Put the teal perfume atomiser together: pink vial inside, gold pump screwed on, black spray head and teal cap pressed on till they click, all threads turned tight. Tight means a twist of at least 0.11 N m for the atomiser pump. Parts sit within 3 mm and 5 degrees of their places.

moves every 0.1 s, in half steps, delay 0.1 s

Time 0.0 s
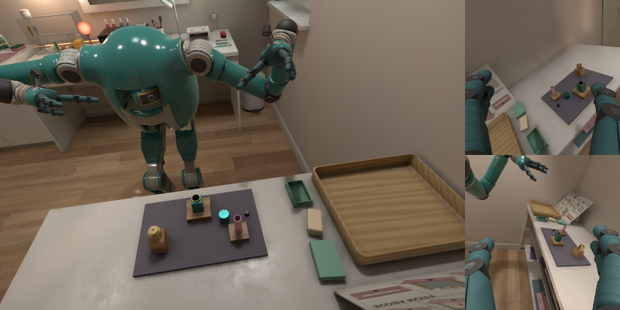C542 R375582407598513483488465407126t500425646i512574647m488574647e259583462 L512568398462522410419540543126t500575645i512426647m488426647e529621483

hold
B501501501
B503505502
B507511504
B511517506
B514522508
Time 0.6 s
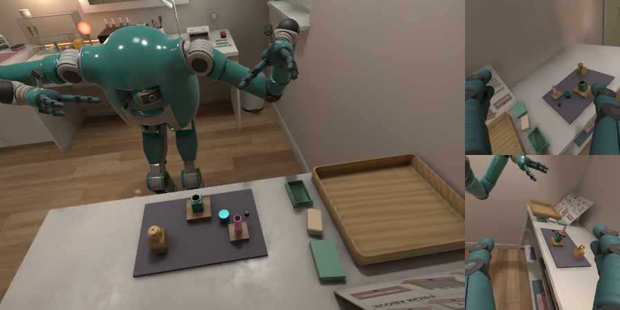C542 R377582406598513483489465407126t500425646i512574647m488574647e261583460 L514567397463522410419540543126t500575645i512426647m488426647e532621482

B516526510
B518529511
B521532512
B522534513
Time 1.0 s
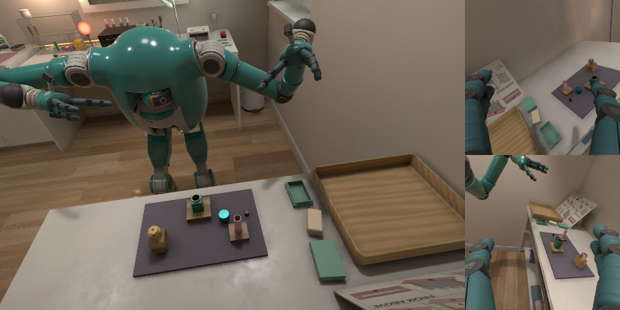C542 R389582399598513486491465407126t500425646i512574647m488574647e273583450 L526568395465522409418540541126t500575645i512426647m488426647e543621480

B523536514
B523537515
B523536514
B522535514
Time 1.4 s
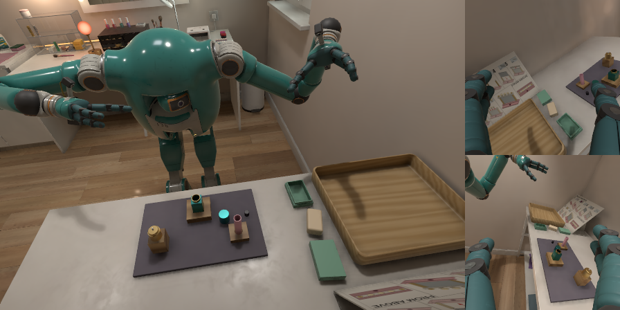C542 R411582389599514490495465406126t500425646i512574647m488574647e291583435 L549568391470522407416540537126t500575645i512426647m488426647e560621477

B521533513
B519530512
B517527510
B515523508
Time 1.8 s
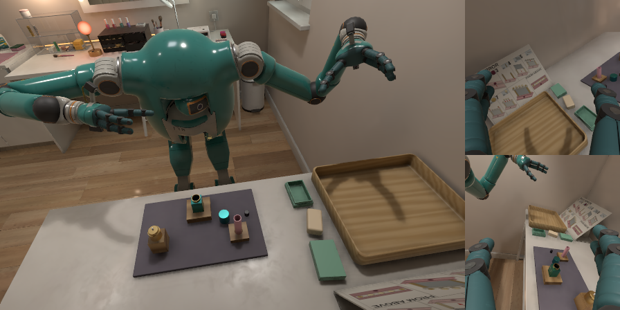C542 R431582381599514494499466406126t500425646i512574647m488574647e309583422 L568568388473522406414539534126t500575645i512426647m488426647e575621475

B512518507
B508513506
B505508503
hold
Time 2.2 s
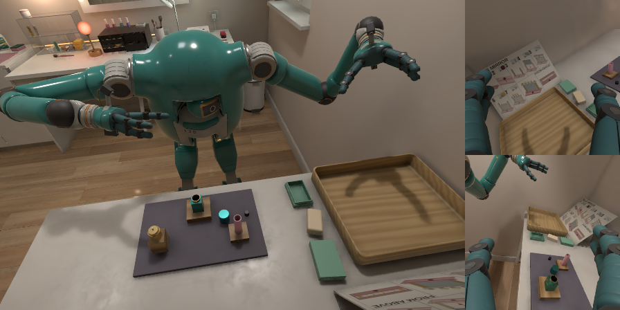C542 R441582377599514496501466406126t500425646i512574647m488574647e319583415 L579568387475522406414539532126t500575645i512426647m488426647e585621474

hold
hold
hold
hold
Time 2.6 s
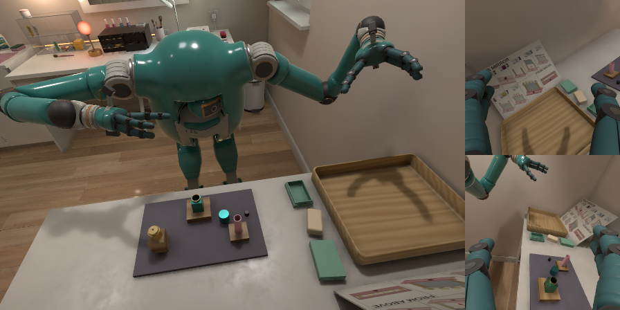C542 R442582377599513497501465406126t500425646i512574647m488574647e320583415 L580568387475522406414540532126t500575645i512426647m488426647e585621474

hold
hold
R518510484485498509500t500505500i500495500m500495500e509482469 Le500500500
R534518465470496517500t500512500i500488500m500488500e522462440 Le500500500
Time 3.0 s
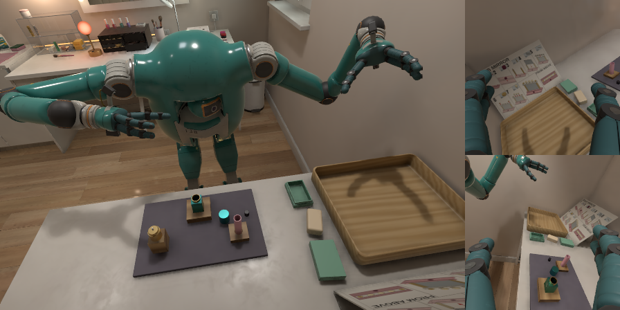C542 R443582377599514497501465406126t500425646i512574647m488574647e320583415 L580568387475522406414540532126t500575645i512426647m488426647e585621474

R536518461466496521500t500511500i500489500m500489500e524454438 Le500500500
R529514471468496519500t500510499i500490499m500490499
R525512474470496517500t500507499i500490499m500490499e522466456
R525512472470494517500t500506500i500489500m500489500e525484452
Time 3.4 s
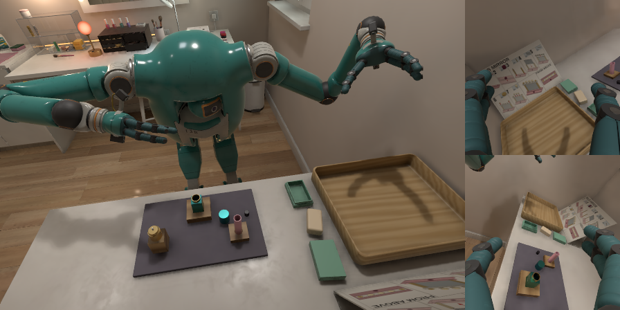C542 R450586370597526495510446417106t500438646i512561647m488561647e325575403 L580568387476522406414540532126t500575645i512426647m488426647e585621474

R527514470468492521500t500506500i500488500m500488500e529508445 Le500498500
R529514469463492525500t500506500i500487500m500487500e534520439
R533516467459488526500t500507500i500488500m500488500e545518432
R536518463455484530500t500508500i500488500m500488500e553520427
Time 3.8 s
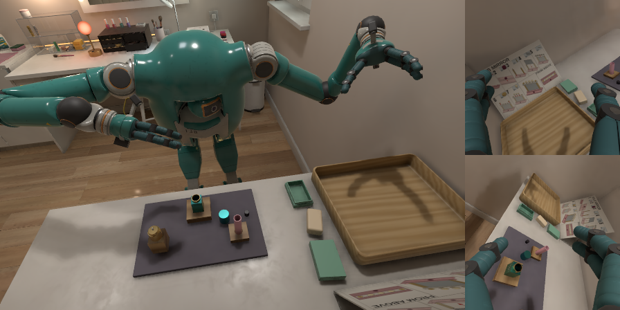C542 R455589364592539493525430433084t500445645i512546647m488546647e331575391 L580568387475522406414540532126t500575645i512426647m488426647e585621474

R536518461453480534500t500509500i500488500m500488500e561518426
R538518463452478536500t500509500i500488500m500488500e567510428
R538518465454476536500t500509500i500488500m500488500e571500434
R536520465456474536500t500511500i500489500m500489500
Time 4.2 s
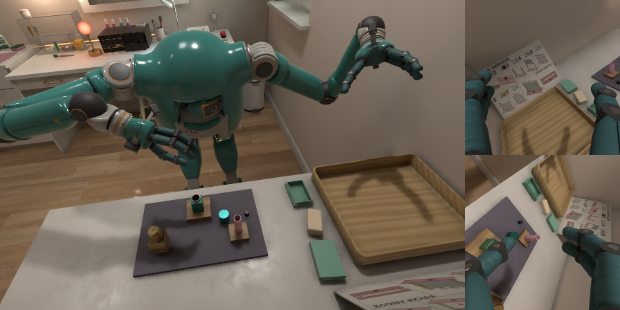C542 R463594356582557489551421466059t500455646i512532647m488532647e344579375 L580568387475522406414540532126t500575645i512426647m488426647e585621474

R536520465458472536500t500512500i500495500m500495500
R538520465460470536500t500512500i500496500m500496500
R538520465462466537500t500512500
R538522465464466537500t500504499i500495499m500495499
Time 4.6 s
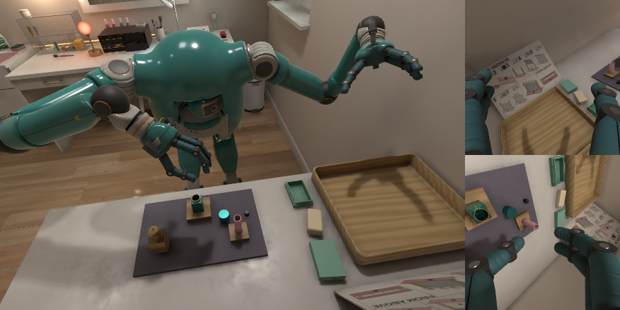C542 R470598349569571485572430499039t500467646i512523647m488523647e361578363 L580568387476522406414540532126t500575645i512426647m488426647e585621474

R540524464466464539500t500511496i500489497m500489497
R540526462468462539500t500504499i500498499m500498499
R542530460470462539500t500509498i500495499m500495499
R544536460474460540500t500498502i500506502m500506502
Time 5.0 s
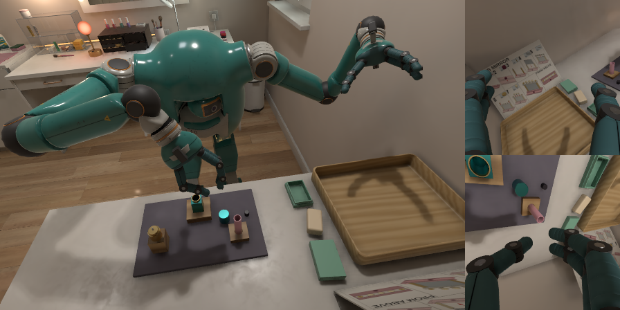C542 R479605340549585480583462540019t500479643i512516645m488516645e378574356 L580568387476522406414540531126t500575645i512426647m488426647e585621474

R540540464478464536500
R531542471483470531500
R518532482488480519500
R507514493495490508500
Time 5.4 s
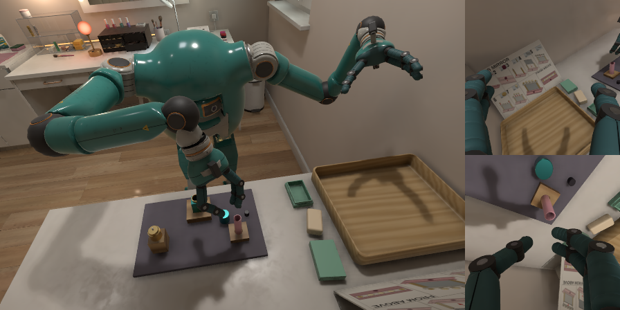C542 R487614332531592477575492566025t500478645i512521647m488521647e396572353 L580568387476522406414540532126t500575645i512426647m488426647e585621474

R500502498498498502500
hold
hold
R504504504
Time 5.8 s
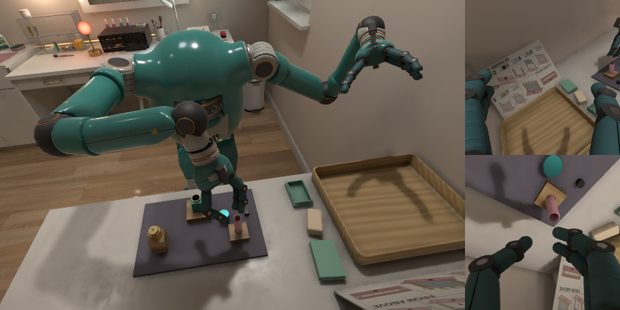C542 R488616331528593475572497569026t500478645i512521647m488521647e398572353 L580568387475522406414540532126t500575645i512426647m488426647e585621474

R507510509
R511520513
R513526513
R511530513
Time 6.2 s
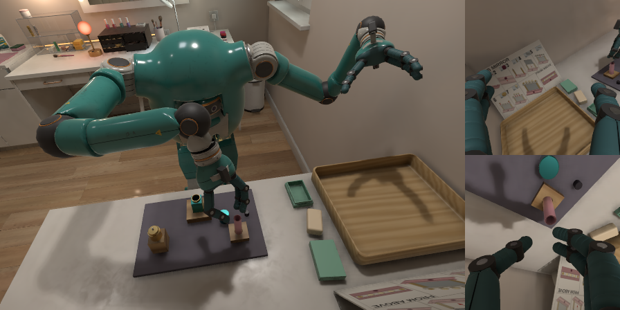C542 R490618333528593475572497569026t500478645i512521647m488521647e399573353 L580568387475522406414540532126t500575645i512426647m488426647e585621474

R507534511e500512500
R504534504
R502528502i500499500m500499500
R500522500t500504500i500495500m500495500
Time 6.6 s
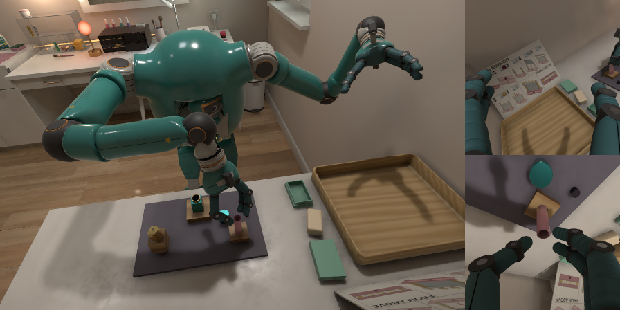C542 R491625335528593475572496569026t500478645i512521647m488521647e400576353 L580568387475522406414540532126t500575645i512426647m488426647e585621474

R500516500
R500510500t500504500i500495500m500495500
Rt500504500i500495500m500495500
Rt500504500i500495500m500495500
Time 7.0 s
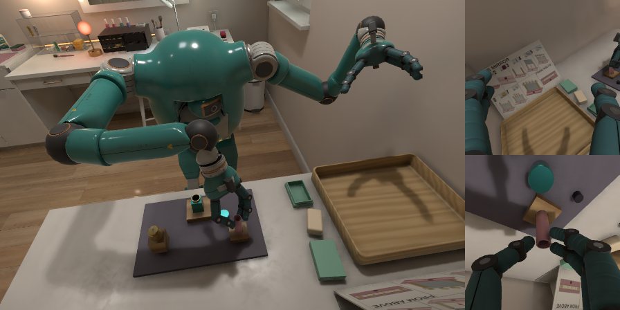C542 R491629335528593475572496569018t500481645i512517647m488517647e400578353 L580568387475522406414540532126t500575645i512426647m488426647e585621474

Rt500504500i500494500m500494500
Rt500499500i500499500m500494500
R500482500t500501499i500498499m500499499
R500456500t500506498i500495498m500497498
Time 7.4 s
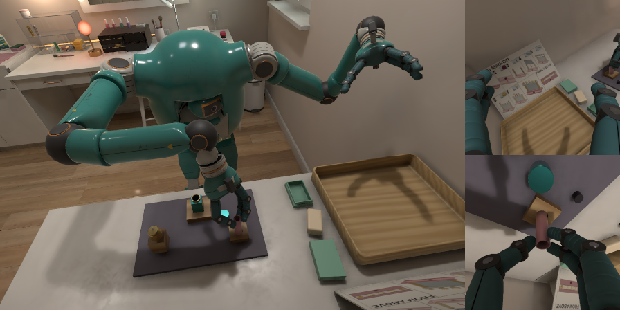C542 R491629335528593475572496569012t500483646i512514648m488512647e400578353 L580568387475522406414540532126t500575645i512426647m488426647e585621474

R489430505t500511496i500492497m500495497
R472418517502500502500t500509497i500493498m500495498
R451426531504500502500i500493497
R431448546506500505500t500508497m500495498
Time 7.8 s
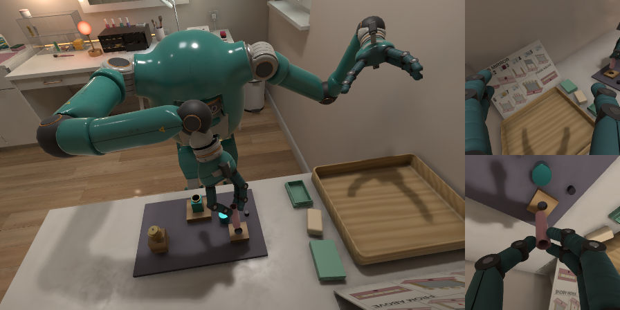C542 R489615337528593476572496569010t500485645i512513647m488511646e398572353 L580568387475522406414540532126t500575645i512426647m488426647e585621474

R418470554505500507500t500509497i500492497m500494498e433474510
R414484558503500506500t500510496i500491496e424476515
R423496551504500504500m500493497
R440508540504500502500t500510496
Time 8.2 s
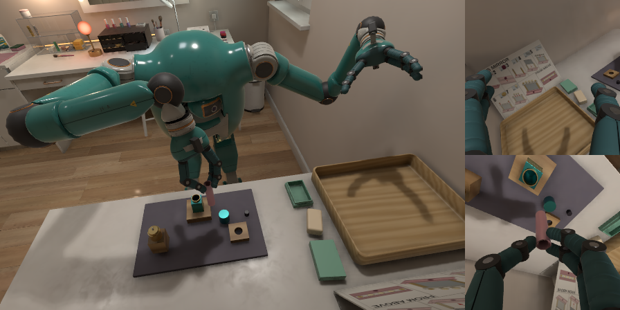C542 R472607348525594478572497569010t500485645i512513647m488511646e384566355 L580568387475522406414539532126t500575645i512426647m488426647e585621474

R463516525
R487506509502500502500
R498500502
hold
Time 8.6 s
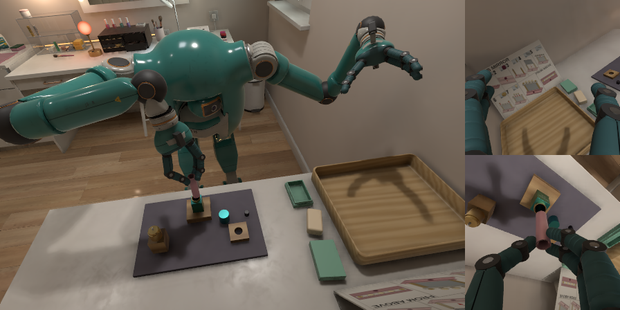C542 R463609354524595480572497569009t500485645i512513647m488511646e376566357 L580568387475522406414540532126t500575645i512426647m488426647e585621474

hold
R498504500502500500500
R496512500506500503500
R496522498506500503500
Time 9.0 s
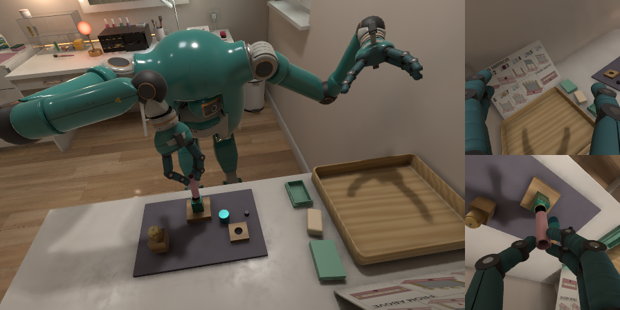C542 R463609354523595480572497569009t500485645i512513647m488511646e376566357 L580568387475522406414540532126t500575645i512426647m488426647e585621474

R498528500
R500534500
R500540500
R500540500
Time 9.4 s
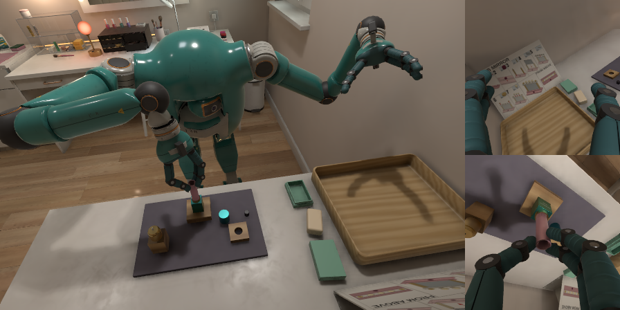C542 R462615353522596483572496569009t500485645i512513647m488511646e376569357 L580568387475522406414540532126t500575645i512426647m488426647e585621474

R500538500
R500534500
R500528502i500491497m500494498
R500520500t500505498i500496498m500497499
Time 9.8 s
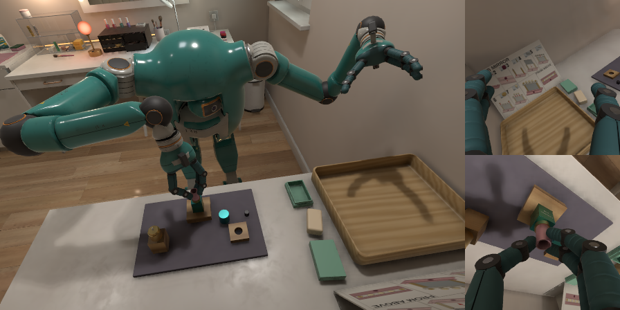C542 R462624353522596483572496569009t500485645i512513647m488511646e375574357 L580568387475522406414540532126t500575645i512426647m488426647e585621474

R500514500t500499500i500501500m500501500
R500510500t500498500i500502500m500502500
Rt500497500i500502500m500503500
Rt500497500i500504500m500504500
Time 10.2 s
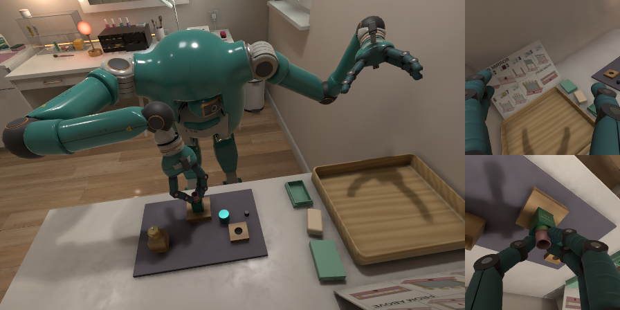C542 R462627353522596483572496569013t500483645i512514647m488512646e375576357 L580568387475522406414540532126t500575645i512426647m488426647e585621474

Rt500494500i500507500m500508500
Rt500496500
hold
Ri500501500
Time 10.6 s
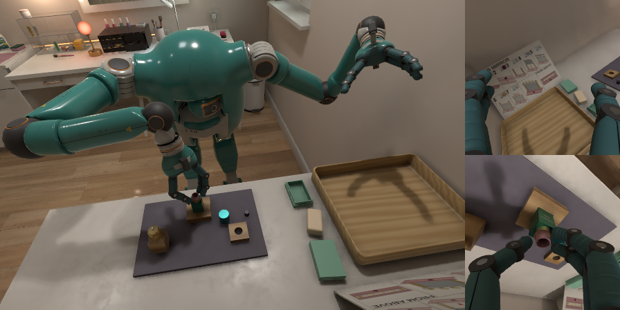C542 R462627353522596483572496569025t500478645i512521647m488520646e375576357 L580568387475522406414540532126t500575645i512426647m488426647e585621474

R496486496500494502500t500495500i500505500m500506500
R491464487501484506500
R477454470501466514500
R461458450502446520500
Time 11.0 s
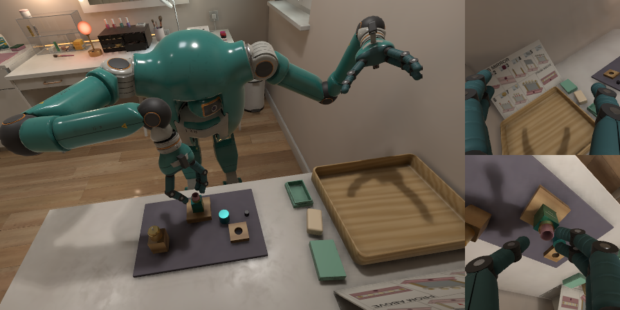C542 R461622352520597485566498575034t500474645i512525647m488525646e375574357 L580568387475522406414540532126t500575645i512426647m488426647e585621474

R450470439504434524500m500501500
R448482435506428525500
R448494433508426523500
R448502433510428519500
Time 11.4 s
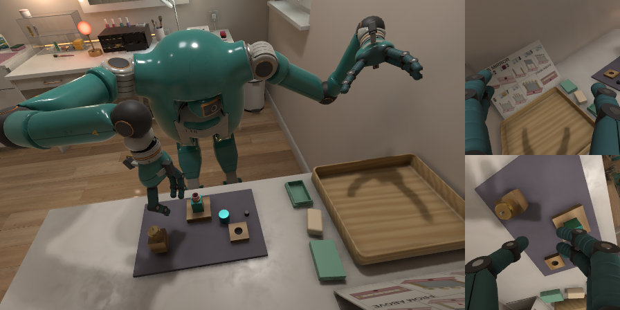C542 R450616338509600496521502598036t500473645i512526647m488526646e373569358 L580568387475522406414540532126t500575645i512426647m488426647e585621474

R453512443509440515500
R464524456507454511500
R478522474505472507500
R491510489502488502500
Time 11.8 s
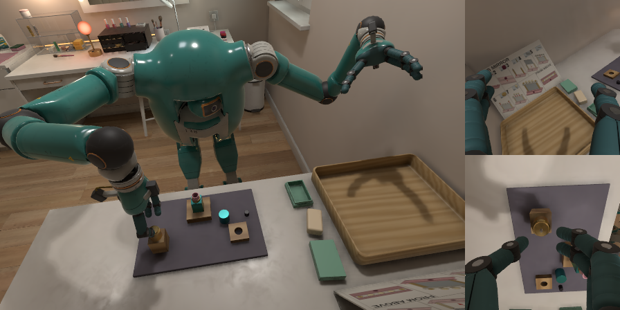C542 R442619328501600503484497599036t500473645i512526647m488526646e374571357 L580568387475522406414540532126t500575645i512426647m488426647e585621474

hold
hold
R502508502
R502518502
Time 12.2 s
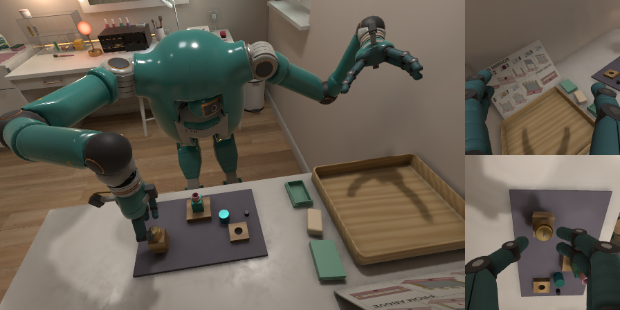C542 R440620327500600504479496598036t500473645i512526647m488526646e374571357 L580568387475522406414540532126t500575645i512426647m488426647e585621474

R502526502
R500530500e498506500
R500528500
R500522500t500504500i500496500m500496500
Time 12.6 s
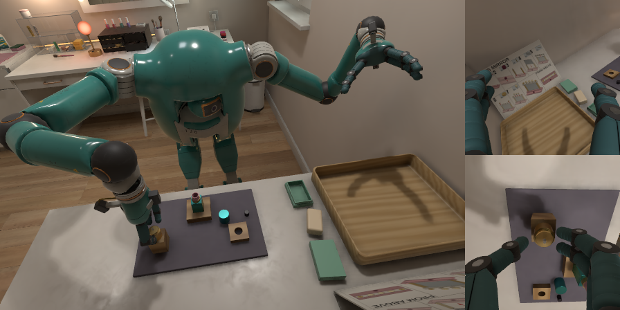C542 R441626327499600504479496598036t500473645i512526647m488526646e374573357 L580568387475522406414540532126t500575645i512426647m488426647e585621474

R500518500t500505500i500495500
R500514500i500495500m500496500
R500506500t500505500i500495500m500496500
Rt500505500i500495500m500496500
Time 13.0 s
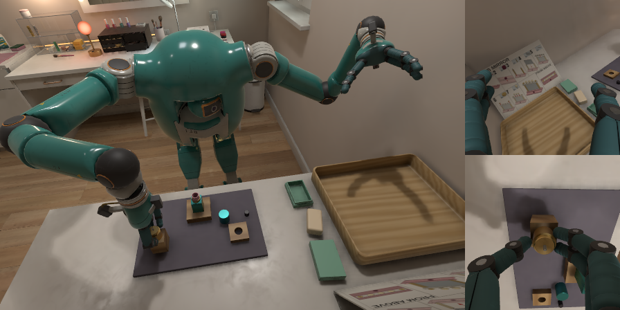C542 R441629327499600504479496598027t500477645i512521647m488522646e374575357 L580568387475522406414540532126t500575645i512426647m488426647e585621474

Ri500495500m500496500
Rt500499500i500500499m500496500
R500496500t500505498i500495498m500497499
R500474500t500514495i500489496m500492497
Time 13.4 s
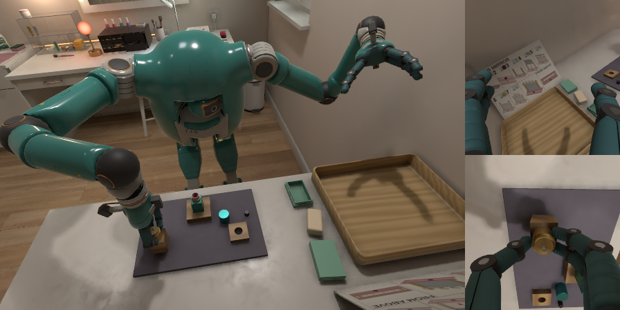C542 R441629327499600504479496598024t500479646i512520647m488519647e374575357 L580568387475522406414540532126t500575645i512426647m488426647e585621474

R500448500t500522491i500484495m500487495
R502422502500494500500t500522491i500483494m500486495
R509408511500486500500i500482494m500485495
R531424533500462502500t500520491
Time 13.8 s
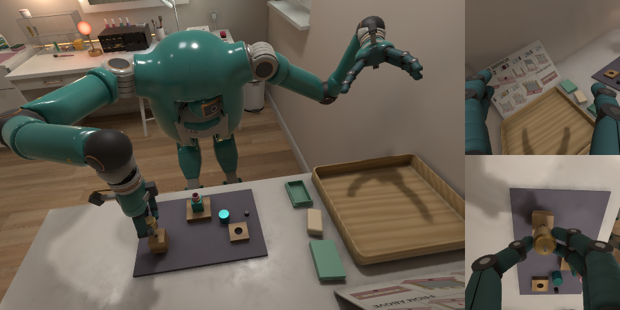C542 R441616327500600504475496597020t500482645i512519647m488518646e374570357 L580568387475522406414540532126t500575645i512426647m488426647e585621474

R551450555500438502500e533474493
R558472564500426500500e535464495
R558484564500424500500e537470496
R558494566500426500500e543488492
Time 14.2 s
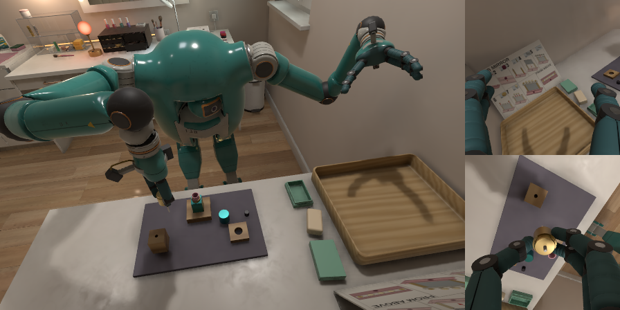C542 R450607337498600503440497580020t500482645i512519647m488518646e380563356 L580568387475522406414540532126t500575645i512426647m488426647e585621474

R556502564502432500500e547502490
R547508553502444500500e543506492
R536512540500460500500e533504495
R520514524500480500500
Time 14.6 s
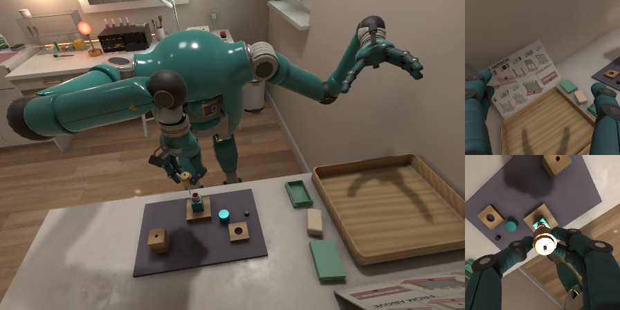C542 R462607352497600501407497538020t500482645i512519647m488518646e390562355 L580568387475522406414540532126t500575645i512426647m488426647e585621474

hold
hold
hold
R498508502
R498516504500500502500
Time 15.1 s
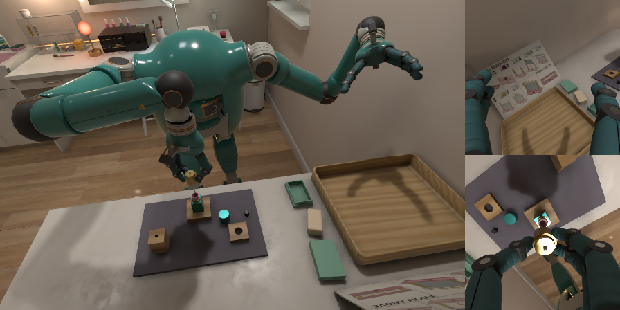C542 R464608354497600501406497533020t500482645i512519647m488518646e392562354 L580568387475522406414540532126t500575645i512426647m488426647e585621474

R500524502
R500530500
R500536500
R500540500
